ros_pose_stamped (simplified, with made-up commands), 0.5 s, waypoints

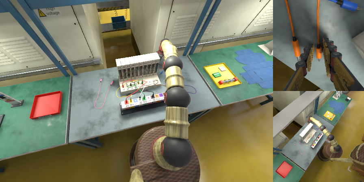R 834 -230 22, 3 15 -99, -81 59 6, 22. Base. Camera 48 172 922, 50 -12 -86, -23 -97 0
pose: {position: {x: 0.8339, y: -0.2296, z: 0.0221}, orientation: {x: -0.450, y: 0.890, z: 0.060, w: 0.049}}
gripper: {position: 0.0220}
base: {forward: 0.0000, left: 0.0000, turn_left: 0.000}

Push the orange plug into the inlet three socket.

pose: {position: {x: 0.8328, y: -0.2289, z: 0.0189}, orientation: {x: -0.450, y: 0.890, z: 0.061, w: 0.048}}
gripper: {position: 0.0071}
base: {forward: 0.0001, left: 0.0000, turn_left: 0.000}
